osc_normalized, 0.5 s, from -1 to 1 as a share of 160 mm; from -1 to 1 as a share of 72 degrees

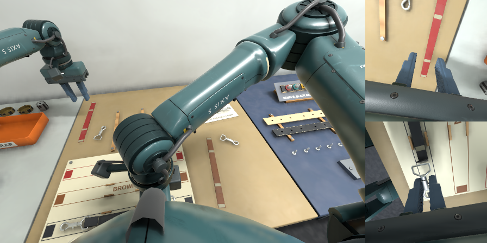R 236 15 74, 0 0 -100, 100 1 0, 11. L 621 275 105, 0 0 -100, 0 100 0, 32. Base. Camera 109 -13 445, 69 -12 -71, -16 -99 0

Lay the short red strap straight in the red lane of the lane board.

[0.001, 0.044, -0.037, 0.006, -0.001, 0.006, 1.00, -0.024, 0.043, -0.277, 0.000, 0.001, 0.009, 0.41, 0.000, 0.000, 0.000]
